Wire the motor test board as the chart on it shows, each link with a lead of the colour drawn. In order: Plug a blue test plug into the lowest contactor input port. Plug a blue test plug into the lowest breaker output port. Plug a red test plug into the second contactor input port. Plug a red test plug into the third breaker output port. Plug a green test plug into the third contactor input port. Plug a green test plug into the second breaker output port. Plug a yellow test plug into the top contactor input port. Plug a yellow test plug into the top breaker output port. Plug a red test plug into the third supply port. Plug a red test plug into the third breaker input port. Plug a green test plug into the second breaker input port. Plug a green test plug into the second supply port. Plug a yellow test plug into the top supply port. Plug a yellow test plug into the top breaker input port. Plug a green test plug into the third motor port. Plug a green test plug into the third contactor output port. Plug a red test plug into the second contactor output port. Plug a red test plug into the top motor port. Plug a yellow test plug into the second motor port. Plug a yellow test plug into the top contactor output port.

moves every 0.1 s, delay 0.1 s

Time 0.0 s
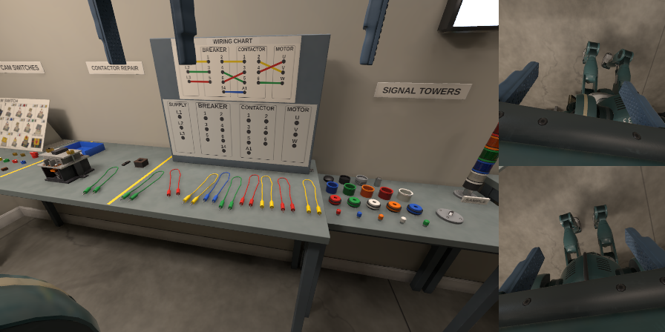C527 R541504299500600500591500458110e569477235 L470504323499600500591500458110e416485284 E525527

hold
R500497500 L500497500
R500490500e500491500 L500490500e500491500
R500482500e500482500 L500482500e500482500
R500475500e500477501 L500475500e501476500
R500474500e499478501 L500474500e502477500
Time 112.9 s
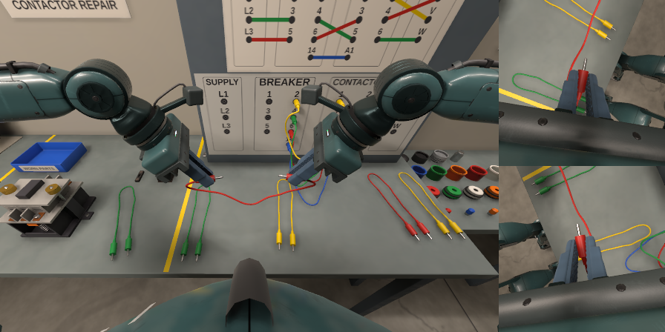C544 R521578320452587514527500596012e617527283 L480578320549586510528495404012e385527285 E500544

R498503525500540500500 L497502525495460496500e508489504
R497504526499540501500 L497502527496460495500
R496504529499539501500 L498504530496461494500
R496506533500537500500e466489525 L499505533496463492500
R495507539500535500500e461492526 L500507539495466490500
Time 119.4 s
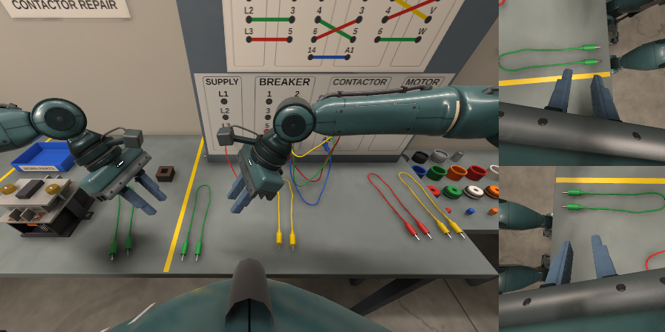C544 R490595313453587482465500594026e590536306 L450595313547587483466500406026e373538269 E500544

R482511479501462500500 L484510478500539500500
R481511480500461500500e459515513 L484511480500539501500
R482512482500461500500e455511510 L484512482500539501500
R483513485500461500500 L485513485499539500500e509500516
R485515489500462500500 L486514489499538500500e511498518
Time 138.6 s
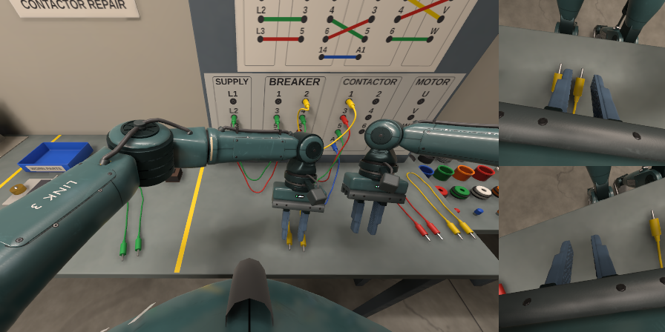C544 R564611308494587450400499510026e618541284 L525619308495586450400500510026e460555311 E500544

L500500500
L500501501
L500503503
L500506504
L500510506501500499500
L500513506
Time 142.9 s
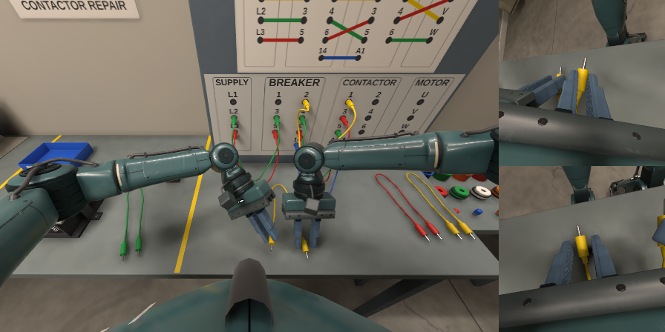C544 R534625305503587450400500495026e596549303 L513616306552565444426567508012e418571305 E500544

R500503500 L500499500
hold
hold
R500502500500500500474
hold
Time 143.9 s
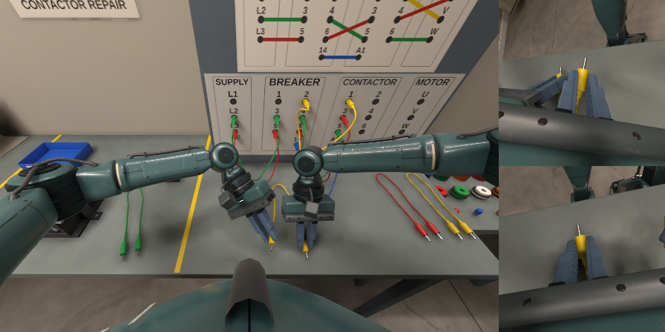C544 R534626305503587450400500495012e596550303 L513615306552564444426567508012e418571305 E500544

R507461497500505500500 L494470497501494507500
R514449496500509500500e526474483 L493463495501490512500e489466506
R521445496499513501500e533472475 L492463496500484518500
R524448496499517501500e534475470 L492467497498479522500
R522454499499523500500 L492471500496474522500
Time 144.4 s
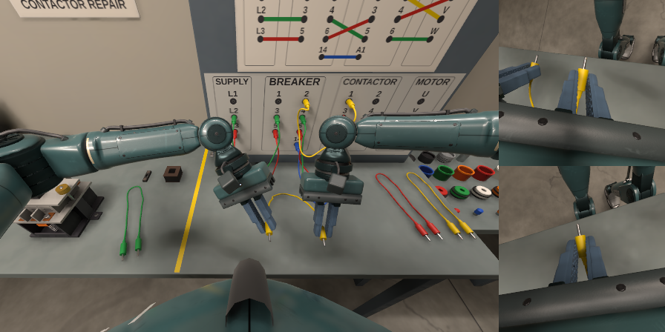C544 R541603303495587451400499510012e606539297 L509599305548575454414551494012e413558307 E500544

R516461502499528500500 L492474502495470519500
R508469504499532500500 L492478504494466516500
R502474506499534500500 L492480506493464513500e488471494
R498479508500536500500 L493482508492463510500e487471492
R495482509500537500500 L493483510492462508500
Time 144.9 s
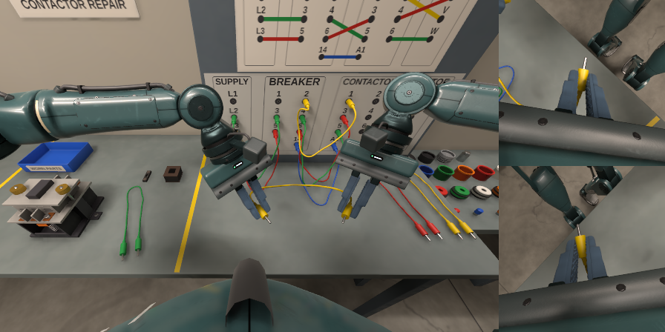C544 R546586305470587460420500560012e620534281 L505586306545585471422521441012e409540306 E500544

R493484510499538500500e512494478 L492485511493462506500
R491484512499538500500e509494482 L491485512493461505500
R490484514499538500500e507495485 L490485513493461503500
R490485516499538500500e505495488 L490485515493461502500
R490485518498539500500 L489484517494462501500
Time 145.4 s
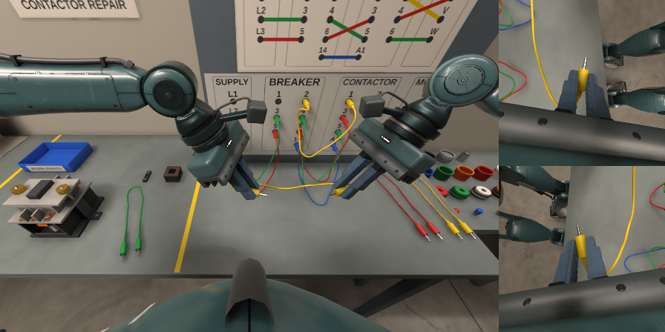C544 R542578311451587487476500597012e626532270 L501578312550586493477505403012e402528301 E500544

R489485518498538500500 L489485519495462500500
R488484520498538501500 L488485520496461499500
R487484522498538501500 L487485521497461498500
R487485523497538501500e489479511 L486484522497461498500e498478489
R486485524497539502500e485475515 L486485524497462498500e502477491
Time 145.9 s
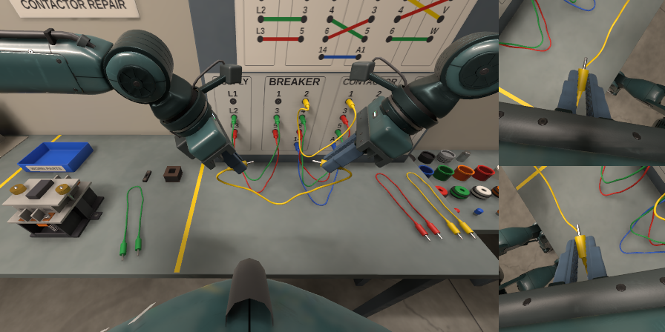C544 R536570321453586518542503591013e625527270 L495570323547586520544497410012e397519294 E500544

R486486526497539502500e480472518 L486485526498462498500
R486487528497537503500 L487486528498462498500
R486487532498536504500 L488486531498463497500
R485487536498536505500 L491487535498465496500
R484489541498533506500e464478525 L494489541499468494500e518490507
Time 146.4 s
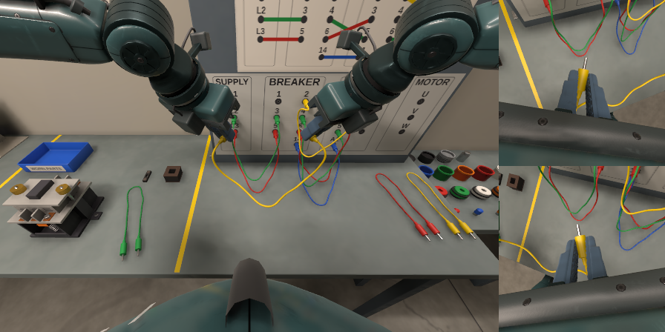C544 R528563336470586541589510545013e614513280 L488563337529586542590491457012e401509292 E500544

R483492547498529507500e462483526 L498492547499471493500e521494510
R484499552498524507500e463492527 L500499551499476493500e523500514
R486508553499519506500 L502507552500481494500
R491518547500511504500 L503516546500489496500
R495523537 L503522537
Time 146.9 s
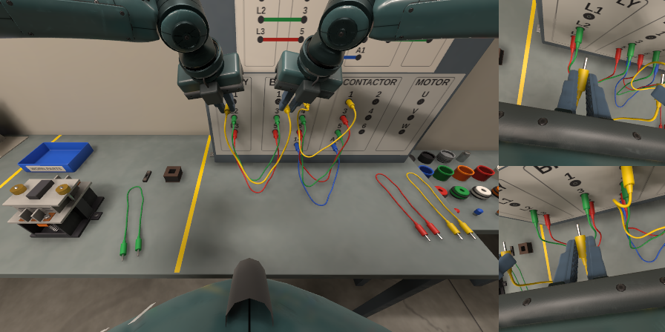C544 R520562361481585549598520502013e596507293 L487562362518585550598480499012e411507298 E500544

R499520525 L502519525
R500513515 L501513515
R501505506 L501505506
L501502501
R500500500
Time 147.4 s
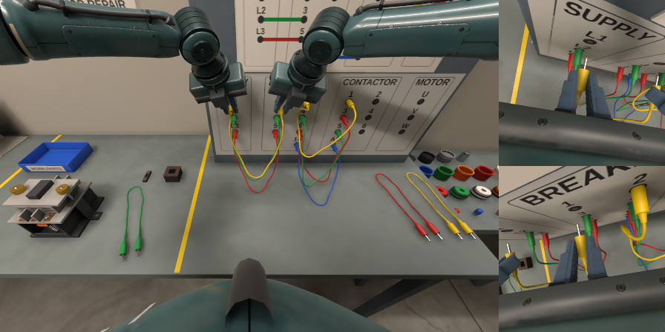C544 R519569371481585550598521501012e590513300 L488569371518585550598479500012e416514303 E500544

hold
R500501501 L500500501
R500501504 L500501505497500500500
R500501508500501500500 L501501510495500500500
R500501510 L501501511496500500500e509502504
R500500510 L500500510
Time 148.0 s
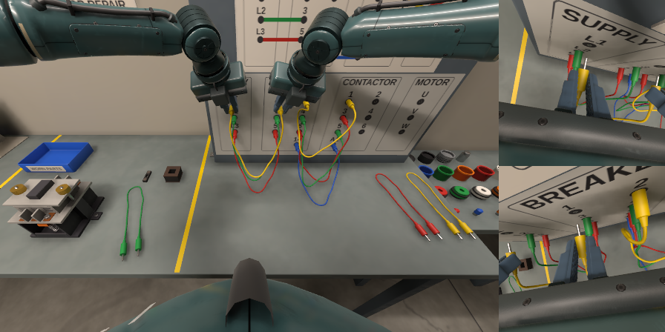C544 R519570372481585550598521501012e590514300 L488570373518586547598479501012e418515304 E500544

R500500510 L500499510
R500500510e493500503 L500500511
R500501512 L500500513
R501500514 L500500513
R500500516501500500500 L500500516502500500500
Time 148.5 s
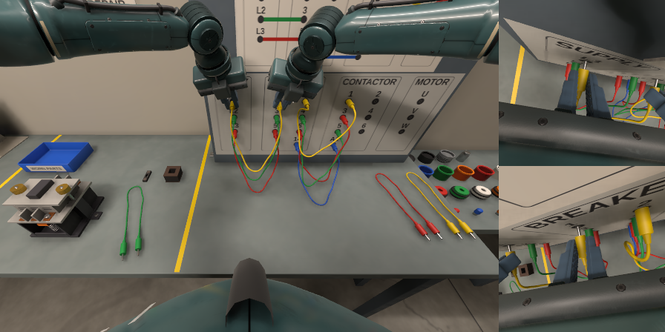C544 R519570378482585550598521500012e587514302 L488569379518587545598479501012e422516306 E500544

R500500515503500500500 L500500516504500500500
R500500514 L500500516
hold
hold
R500500506502500500500 L500500506502500499500
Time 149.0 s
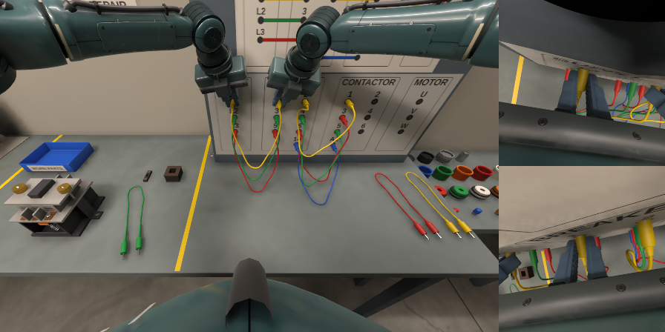C544 R519570381482585550598521500012e585516305 L488570382517587546598480501012e424518308 E500544

R500500502500500500514 L500500502501500499514
L500500501
hold
R499501500 L500500499500500500500
R499500499 L499499499
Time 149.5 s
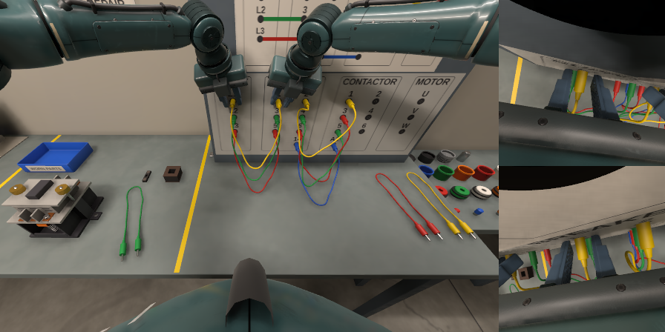C544 R519569380482585549598521500026e585515303 L488569381518587546598479501026e422517307 E500544

R502493493 L498493493
R504484483500499499500 L497485484501501501500e490485491
R504478466501497498500 L495478467502503503500e482478484
R504479451501494496500e522479477 L493478452503506505500e474476479
R500486444500487494500e523483477 L489487444503513505500e466484477
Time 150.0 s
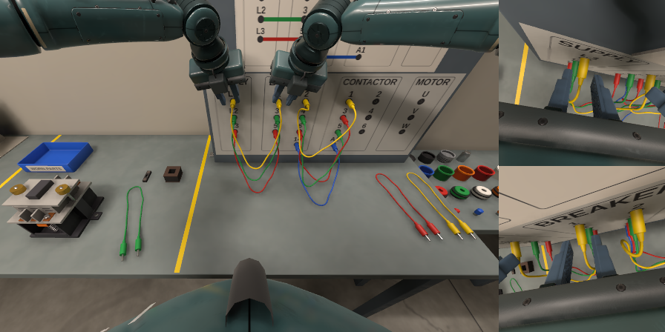C544 R520564373482585550598519502026e589511299 L487564374517587547598481499026e419512303 E500544

R495496444500480494500e522491481 L486497444503520506500e460493476
R489506450501474494500 L482507450502526505500e457506477
R485511456501469495500 L479512456501531505500e455515476
R482515462501466495500 L477515461501534504500e456522476
R481518465502464496500 L476517464501536504500e458526475
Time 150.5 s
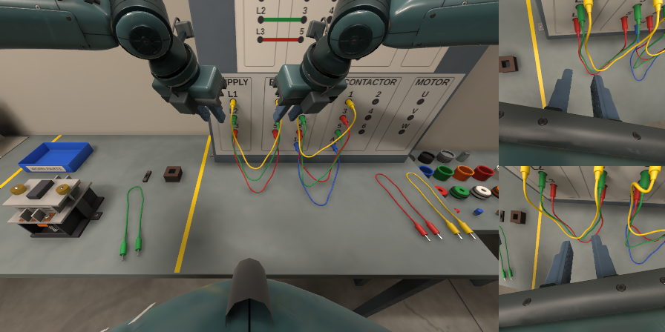C544 R517563347473586544592509538026e600508291 L480563348526586544592491463026e398511291 E500544

R481518468502464497500 L476518467501537503500e463529475
R481518470502464498500 L477518469501537503500e468528475
R479519471502463498500 L477516470502537502500e474526476
R479520472502462499500 L478515471502538502500e479522478
R479521473502462499500 L479514472501539501500
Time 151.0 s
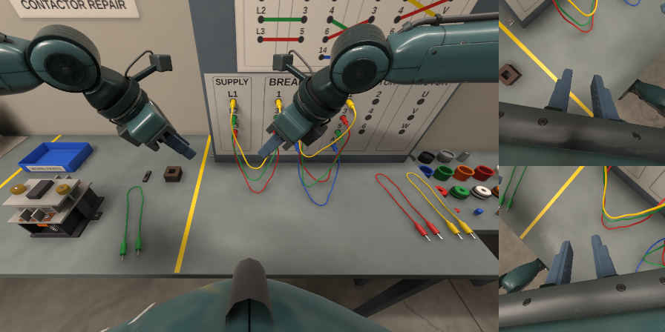C544 R508572330456587523550503586026e603516293 L467572331544586524551497414026e380524278 E500544

R479521474502462499500 L479513473501539501500
R479521474502462500500 L480512474501539500500
R479521475501461500500 L480511474501539500500
R479521476501461500500e474522520 L481510476500539501500
R479521477501462500500e468520520 L481510476500539501500
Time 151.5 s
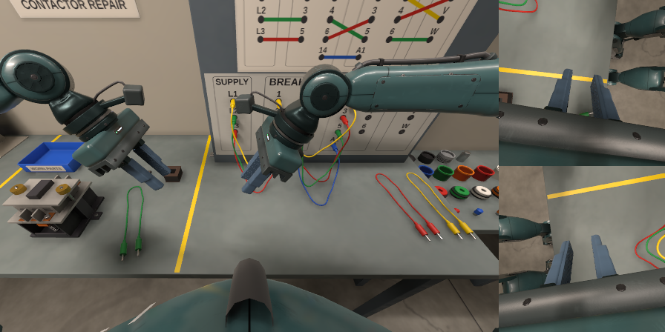C544 R497583316451587492485500599026e597528302 L457578316550586493485500401026e374533271 E500544

R479521478500462500500e465520519 L482509478500538500500
R479522479500462500500e462519517 L482509478500538500500
R480522480500462500500 L482510480500539501500e505499509
R481523482500462500500 L483511482500539501500
R482523486501461500500 L484511486500539500500
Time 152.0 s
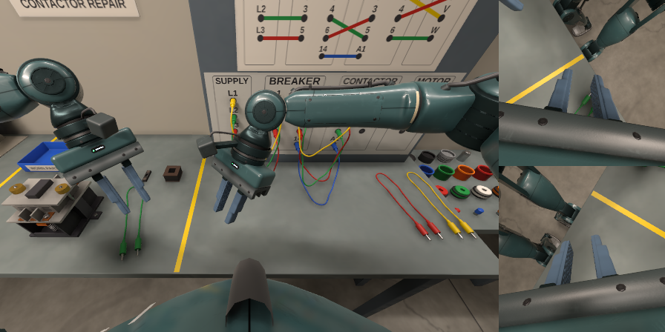C544 R486593305467587462425501567026e578538311 L447582305534587463426500433026e375535273 E500544

R484525490501463500500 L485514490499537500500
R487523495500467500500e457515502 L488514496499533500500
R491521500500472500500e462510500 L491514500500528501500
R495515504500481501500 L495512504501520501500
R498511505500488500500 L497509505500512500500
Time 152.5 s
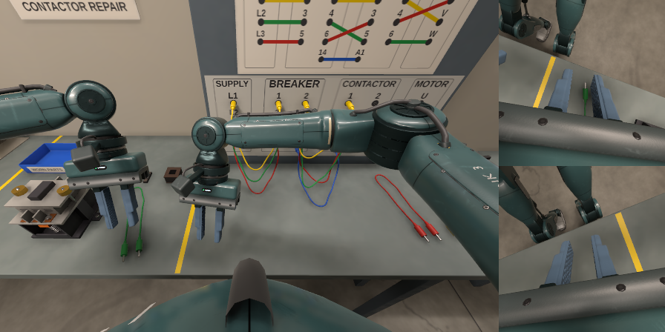C544 R479606301495586450401501511026e554548314 L440591300506587450401500488026e380536281 E500544

L500503504
R500502501501498500500 L500502501500501500500
hold
hold
hold
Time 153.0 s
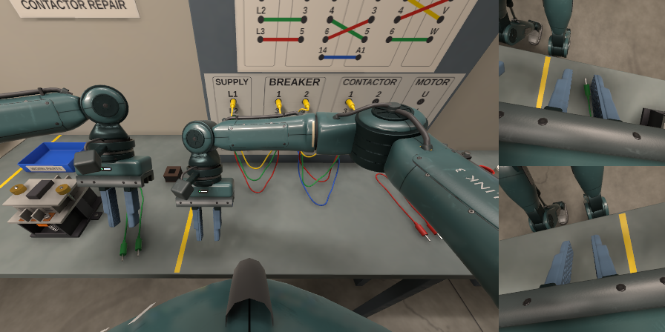C544 R478608302501587450400501499026e550549313 L440592302500587450400500499026e381537284 E500544

B500503500
B499508500
B498514500
B497520500
B497525501
R500500500 B496529501
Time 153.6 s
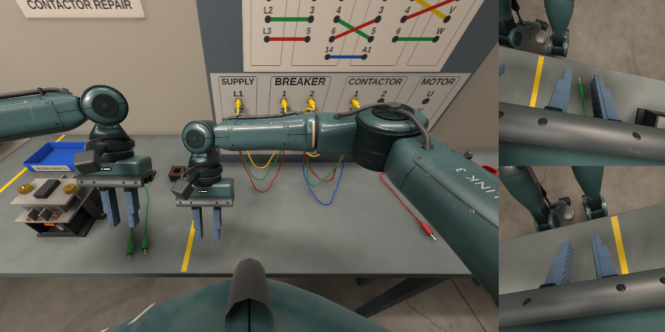C544 R478608302501587450400500499026e550549313 L440592302500587450400500499026e381537283 E500544

B495533500
B495536500
B495537501
B495537501
B495537500
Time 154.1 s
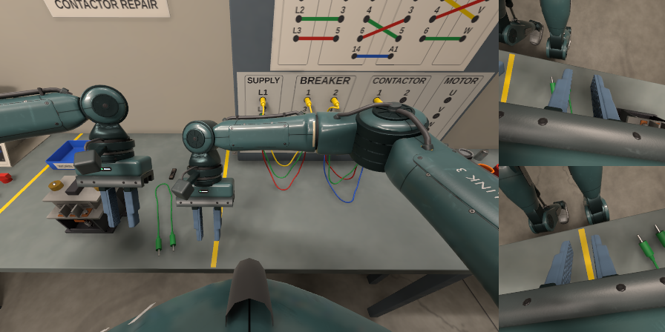C544 R478608302501587450400501499026e551549314 L440592302500587450400500499026e382537284 E500544

B495536500
B496534501
B496531501
B497527500
B497521500
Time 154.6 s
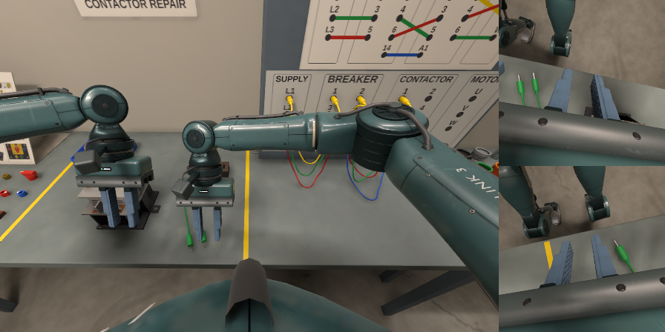C544 R478608302501587450400501499026e551549313 L440592302500587450400500499026e381537283 E500544

L501499500 B498516500
B498511500
hold
hold
hold
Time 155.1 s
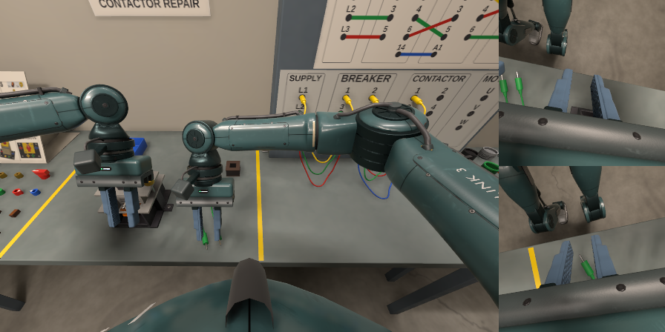C544 R478608302501587450400501499026e551549313 L440592302500587450400500499026e382537283 E500544

hold
hold
R500503503500497500500 L500499503500497500500
R501507508500493500500 L501498506500493500500
R502513515500487500500 L501496511500487500500
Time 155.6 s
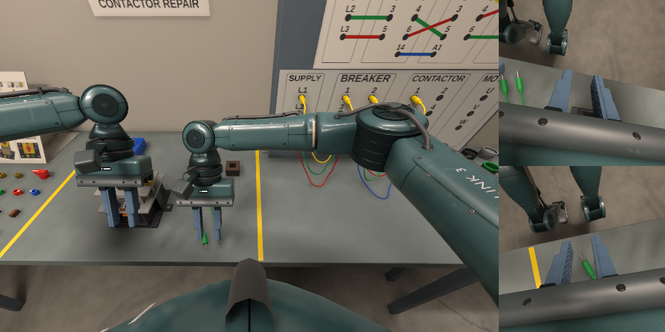C544 R478608303501587450400500498026e550549313 L440592302501587450400500498026e381537284 E500544

R502518520500483500500 L501495515500483500500
R502519521500481500500 L502494517500481500500
R502517518500483500500 L501495515500483500500
R501512514501488500500 L501496511500488500500
R501508509501492500500 L501497506501493500500
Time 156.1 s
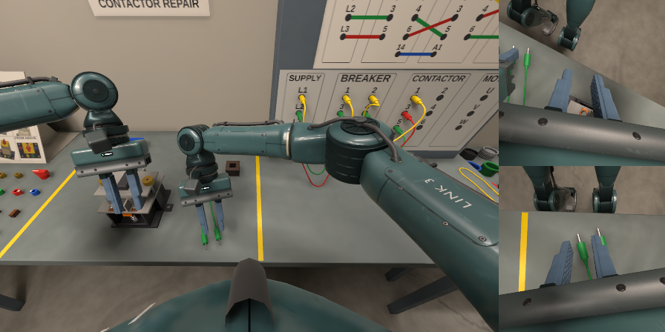C544 R479616312515586452404500471026e540554311 L440589309514587452404500471026e381537282 E500544

L501499503501497500500
hold
R500500500
hold
R500501500
R501506499500501500500
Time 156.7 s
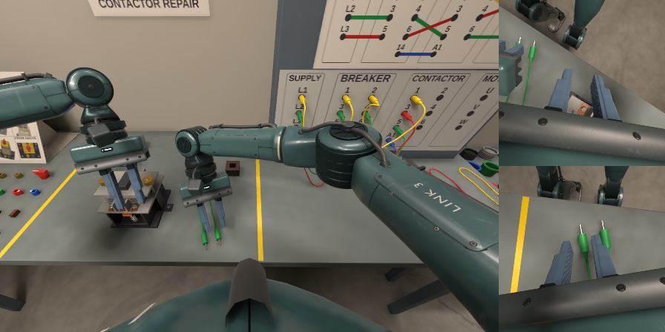C544 R479619314518587454407500464026e537555310 L441589311518587454407500464026e380537282 E500544

R501511497500502500500
R501516497500502500500e502505499
R501517498
R500514499500501500500
R500509499
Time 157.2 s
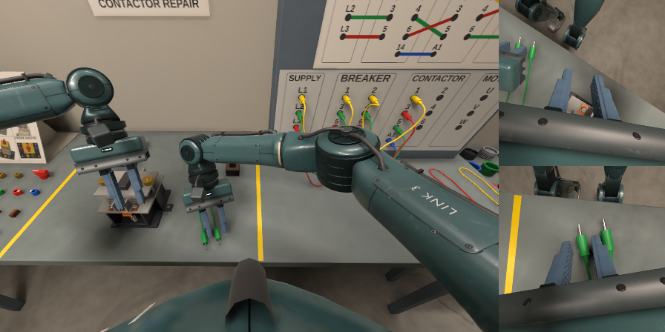C544 R480624313517587453406500466026e537557310 L441589311518587454407500464026e380537282 E500544

R500504500
hold
hold
R500503500500500500474
hold
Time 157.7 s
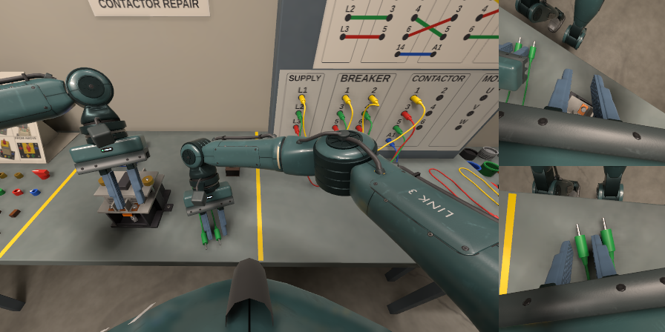C544 R479626313517587453406500467026e537558310 L441589311517587454407500465026e380537282 E500544

hold
hold
hold
hold
R502497500500500502500 L501497500
R503487501499500504500 L502493500
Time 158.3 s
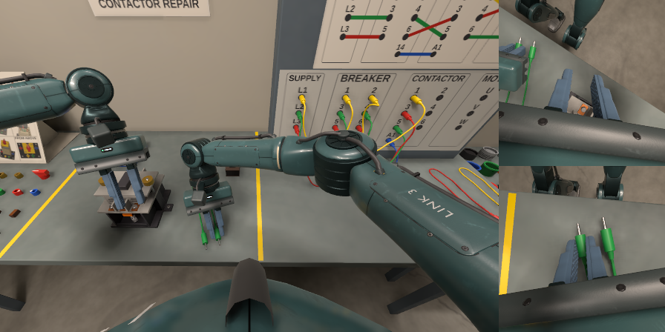C544 R479626313517587453406500467012e537558310 L441589311517587454407500464026e380537282 E500544

R507479503496501511500 L506492500
R511478505493502520500 L512496500e505494506
R516483507491504526500 L520501499
R517489507491504529500 L528506499
R517493506491503528500e551520493 L536514499500501499500
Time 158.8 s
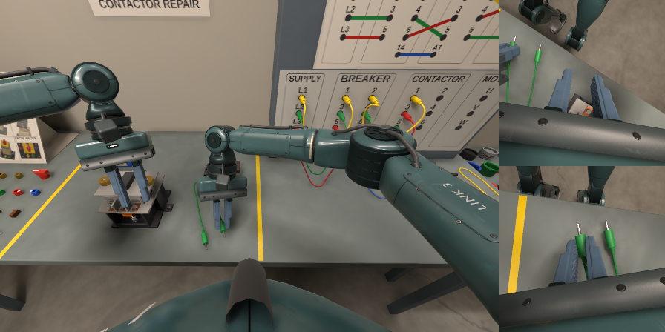C544 R484618315493584446408474471012e554558312 L445587311517587454406500465026e382535285 E500544

R515495506492503526500e541518491 L543522499
R512497505494502520500 L542533498499501500500
R508498504497502514500 L535544498500501500500e525515523
R504499502498501508500 L526551499
L519549499
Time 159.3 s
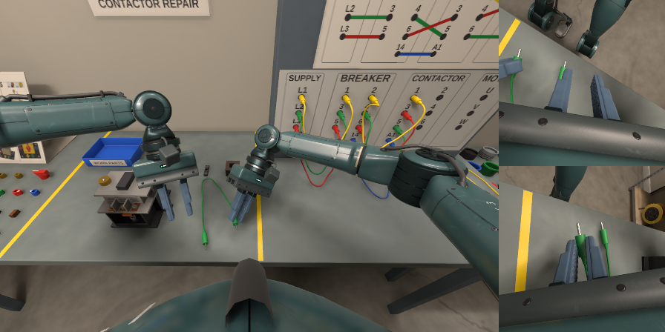C544 R491615318459567438426436480012e574567308 L465600310517586452406500466026e394540297 E500544

R501500500499500501500 L514541499
R500500500 L508529500
L504516501
R500500500
hold
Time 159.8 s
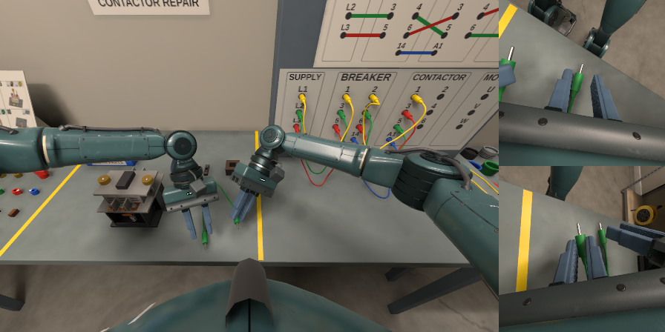C544 R491614318457564437428433481012e575568308 L472618310517587453406500466026e400548301 E500544

hold
L500500500
L500502500500502500500
L500505500500503500500
L501508501499505500500e507502504
L501512502499505500500e509503505
